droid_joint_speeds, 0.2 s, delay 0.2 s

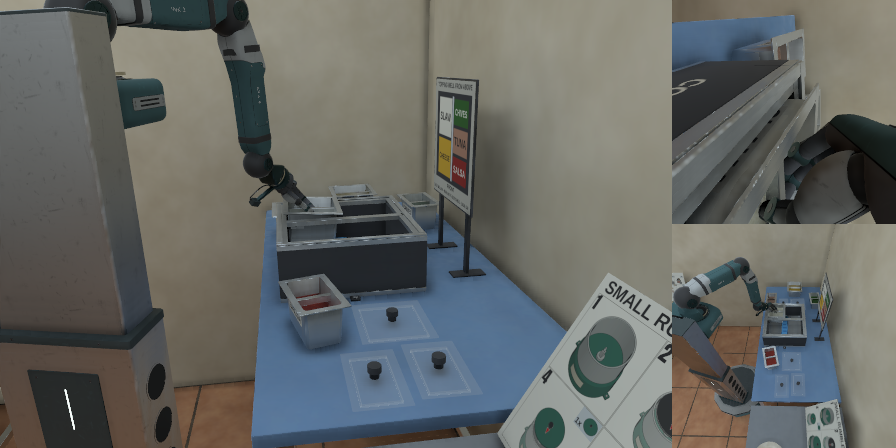R joints 27 79 97 -50 -59, 559 -279 929, 18 -67 -72, 96 28 -2, 6, tips 16 35 124, 24 56 126, 7 56 126. Torso joints 935. Base. Camera -814 -590 1326, 94 16 -30, 16 -99 -4

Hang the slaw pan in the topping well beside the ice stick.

[0.00, 0.08, -0.08, 0.00, 0.00, 1.00, 0.000, 0.000, 0.000, 0.000, 0.000, 0.000, 0.000, 0.000, 0.000, 0.000, 0.000, 0.000, 0.00]
